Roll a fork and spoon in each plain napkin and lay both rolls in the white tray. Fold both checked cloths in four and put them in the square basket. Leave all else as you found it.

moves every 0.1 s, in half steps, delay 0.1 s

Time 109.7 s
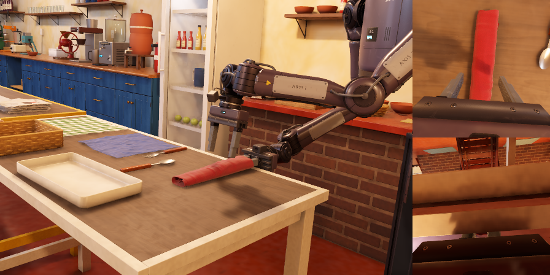C513 R528587541429500430570500429018e640544601 L516578528487598487430500571071e599527497

L509532509
L506532502
L502530500
L502528498
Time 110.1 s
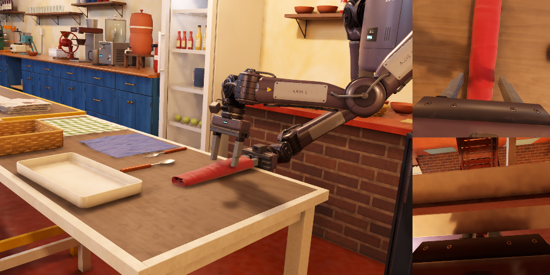C513 R528587541429500430570500429018e640544601 L518584530488598487430500571071e599527495

L502522498
L504516500
hold
hold
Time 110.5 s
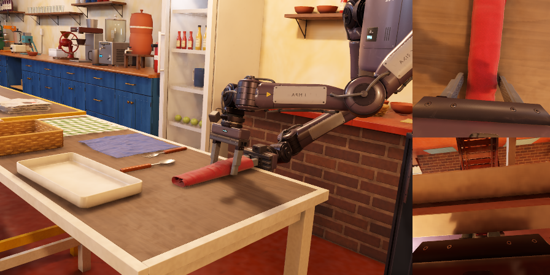C513 R528587541429500430570500429018e640544601 L518591530488598488430500571071e599527494

L502498498
hold
L502498498500500500496
hold
L502498500
hold
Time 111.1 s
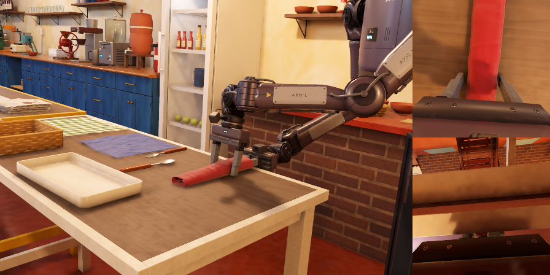C513 R528587541429500430570500429018e640544601 L518591530488598487430500571071e599527494

L502498500500500500497
hold
hold
L502498498502500500496
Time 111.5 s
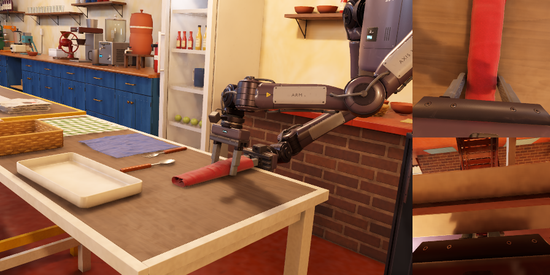C513 R528587541429500430570500429018e640544601 L518591530488598487430500571064e599527494

hold
L502500498500500500496
hold
L502498500500502500497
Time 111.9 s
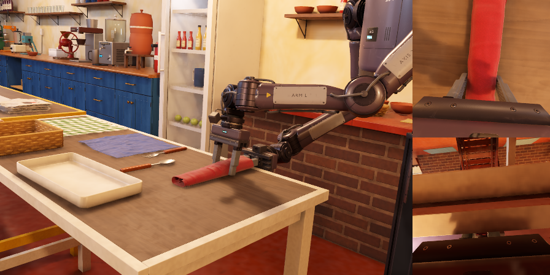C513 R528587541429500430570500429018e640544601 L518591530488599488430500571056e599527494

hold
L502498500500500502496
Le492492497
L504498498500500500496
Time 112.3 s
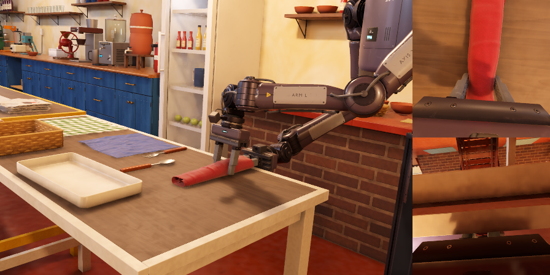C513 R528587541429500430570500429018e640544601 L518591530487598488430500572049e599527494

hold
L502500498500500500497
L502498500
hold
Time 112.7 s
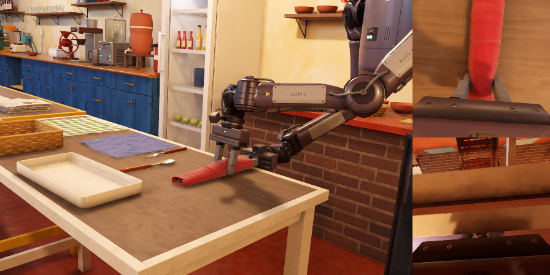C513 R528587541429500430570500429018e640544601 L518591530487598488430500572043e598527493

L502498500500500500496
hold
L502498498500500500496
hold
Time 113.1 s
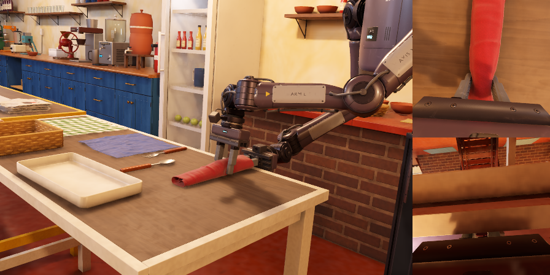C513 R528587541429500430570500429018e640544601 L518591530487598488430500572035e598526494

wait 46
L502498500500500500496
hold
hold
L502498498500500500496
hold
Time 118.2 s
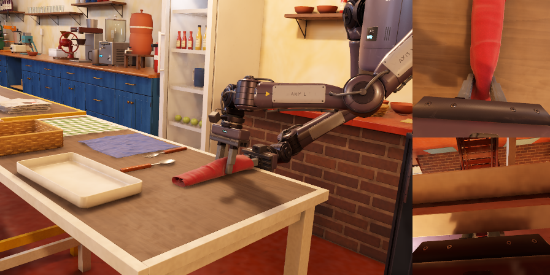C513 R528587541429500430570500429018e640544601 L518591530488598488430500572031e598526494

L502500500502500500497
hold
hold
L502498500500500500496
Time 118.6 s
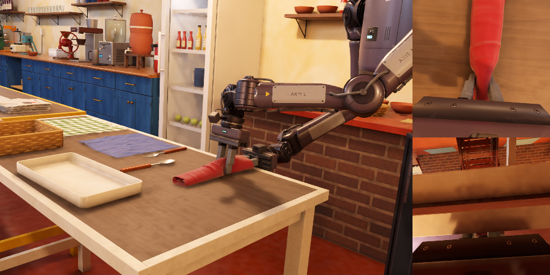C513 R528587541429500430570500429018e640544601 L518591530488599488430500572024e598526494

hold
L502498498500500502496
hold
hold
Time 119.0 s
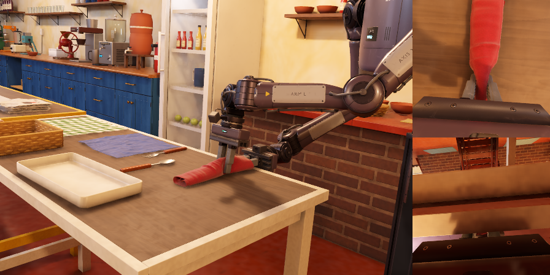C513 R528587541429500430570500429018e640544601 L518591530487598488430500572019e598527493

hold
L502500498500500500496
hold
hold
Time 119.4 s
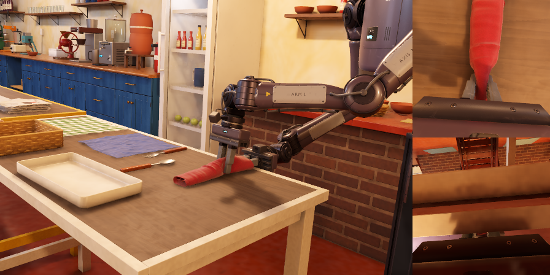C513 R528587541429500430570500429018e640544601 L518591530487598488430499571019e598527493

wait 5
R502498500500500500510
R502498500500500500505
hold
hold
hold
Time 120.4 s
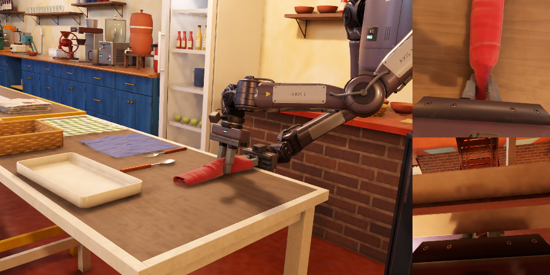C513 R528587541429500430570500429019e640544601 L518591530487598488430499571019e598527493

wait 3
R504498500
R508498505e503500490
R511500509e507500489
R513500509e509500493
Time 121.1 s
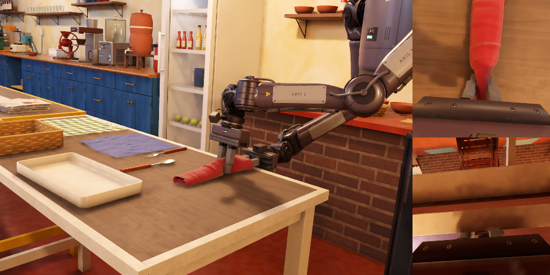C513 R529587541429500430570500429023e640544601 L518591530487598488430500572019e598527493

R515498511e508498499
R515498513e510498505
R513498511
R513498511
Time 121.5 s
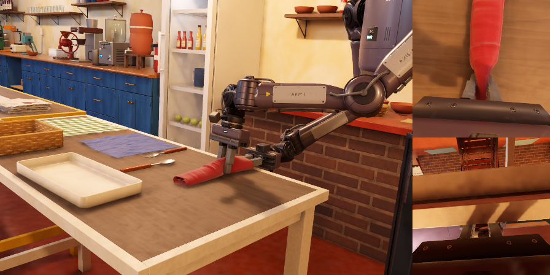C513 R532587544429500430570500429023e643544600 L518591530487598488430499571019e598527493

R515500511
R515500513
R517496513
R519496516
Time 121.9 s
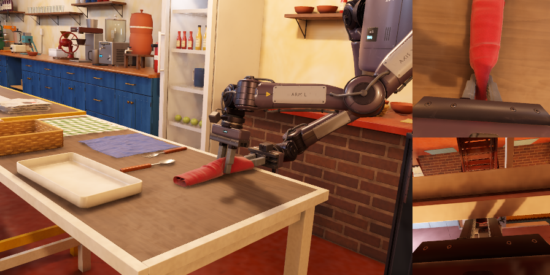C513 R534588546429500430570500429023e646543602 L518591530487598488430500572019e598527493

R522496520
R524494522
R521494518
R513496511
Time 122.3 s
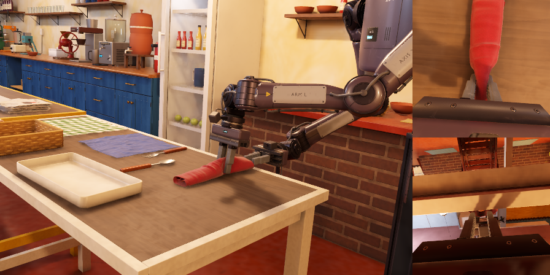C513 R538587550429500430570500429023e650542604 L518591530487598488430499572019e598527493

R508498505
hold
R502498500
hold
R502498500502500500500 L502498500
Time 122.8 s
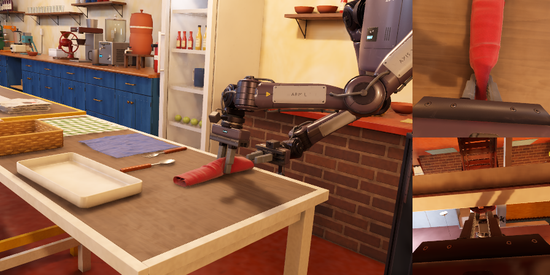C513 R540586553429500430570500429023e652542604 L518591530487598488430500572019e598527493

R504494504508500505500 L502494498
R507490509515500511503 L502488496
R513486515523498518500 L500480496
R514484519526498520505 L500474496
